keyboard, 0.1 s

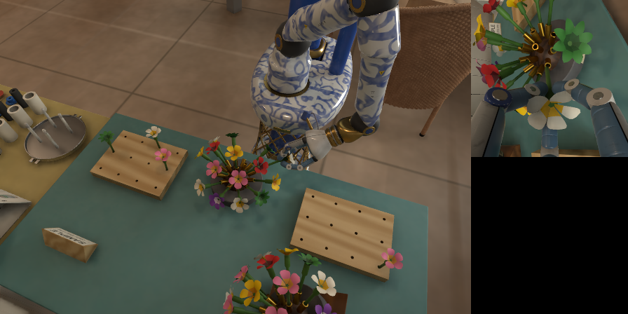R 135 740 534, -83 56 -8, 55 83 4, 8, tips 0 -11 145, 10 6 145, -11 7 145. Base. Camera 867, -1 81 59, 100 1 0

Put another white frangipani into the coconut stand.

> a2 f1 l1 x8 index -1 1 0 middle 1 2 1
